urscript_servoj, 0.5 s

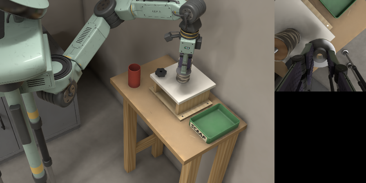R joints -48 112 69 92 -114 -108 -25, 704 -20 1035, 0 0 -100, -44 -90 0, 23. Torso joints 590. Base. Camera 253 -955 1897, 20 69 -70, 97 -26 2
servoj([-0.8431, 1.9490, 1.2072, 1.6088, -1.9814, -1.8932, -0.4438])
rq_move(206)
set_torso([0.590])
set_base([0.000, 0.000, 0.0000])

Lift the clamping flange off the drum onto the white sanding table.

servoj([-0.8857, 1.7995, 1.3343, 1.7928, -1.8530, -1.7451, -0.5019])
rq_move(223)
set_torso([0.589])
